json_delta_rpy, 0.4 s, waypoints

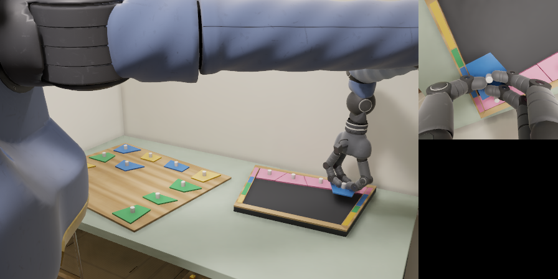R 636 -782 54, 2 5 -100, 77 63 5, 1, tips 0 -14 158, 15 15 160, -15 4 157. Base. Camera -516 -470 600, 94 8 -33, 8 -100 0

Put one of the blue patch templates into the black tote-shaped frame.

{"arm": {"position": {"x": -1.0, "y": -9.0, "z": -13.9}, "rotation": {"roll": -0.7, "pitch": -0.1, "yaw": -2.0}, "grip": 0.00, "thumb": {"thumb_x": 0.0, "thumb_y": 4.7, "thumb_z": -2.5}, "index": {"index_x": 0.0, "index_y": -7.0, "index_z": -3.4}, "middle": {"middle_x": 0.0, "middle_y": -0.1, "middle_z": 0.1}}, "base": {"forward": 0.2, "left": -0.1, "turn_left": 0.0}}
